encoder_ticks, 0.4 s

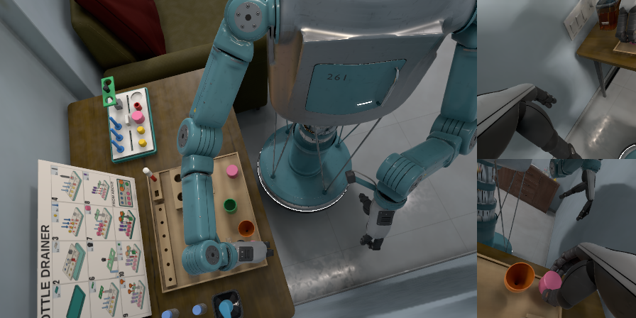R joints 43 29 -25 62 75 -92 -77, 478 -255 815, -17 1 -99, 5 100 0, 31, tips 15 24 124, 24 71 125, 6 70 125. L joints 37 8 -48 107 14 -108 51, 421 37 881, -28 0 -96, -96 0 28, 96, tips 15 12 123, 21 -106 124, 4 -106 125. Torso joints 330. Base. Camera 592 -231 1717, -39 -6 -92, 1 100 -7
2537,2373,1759,2752,2903,1000,1173,31,15,24,124,24,71,125,6,70,125,2470,2137,1506,3268,2203,820,2629,96,15,12,123,21,-106,124,4,-106,125,330,0,0,2048

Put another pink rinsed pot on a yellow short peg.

2407,2529,1865,3008,3008,922,1264,17,15,32,123,23,66,124,6,66,124,2470,2137,1506,3268,2203,820,2629,96,15,12,123,21,-106,124,4,-106,125,330,0,0,2048
